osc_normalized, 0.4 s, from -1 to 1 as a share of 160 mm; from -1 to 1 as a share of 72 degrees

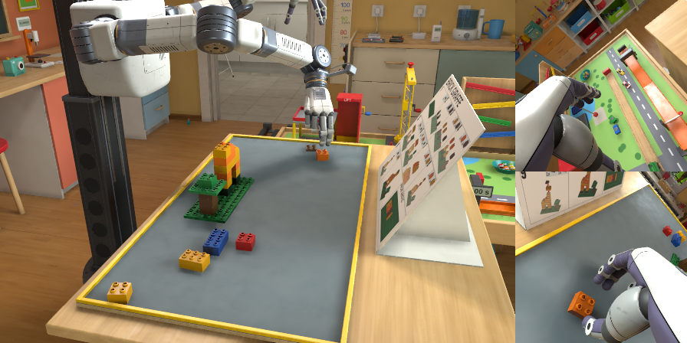R 664 -95 70, 0 0 -100, 29 -96 1, 44, tips 15 17 124, 23 76 125, 7 76 126, -10 40 66, -22 39 59. L 538 301 338, 0 0 -100, -100 0 0, 96, tips 15 12 123, 21 -106 124, 4 -106 125, -13 -107 122, -28 -104 102. Camera 807 -1339 517, -24 88 -40, 97 25 -1

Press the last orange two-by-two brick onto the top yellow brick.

[0.004, -0.010, -0.199, 0.000, 0.000, 0.000, 0.09, 0.000, 0.000, 0.000, 0.000, 0.000, 0.000, 0.000, 0.000, 0.000, 0.000, 0.000, 0.000, 0.000, 0.000, 0.000, 0.000, 0.000, 0.000, 0.000, 0.000, 0.000, -1.00, 0.000, 0.000, 0.000, 0.000, 0.000, 0.000, 0.000, 0.000, 0.000, 0.000, 0.000, 0.000, 0.000, 0.000, 0.000]
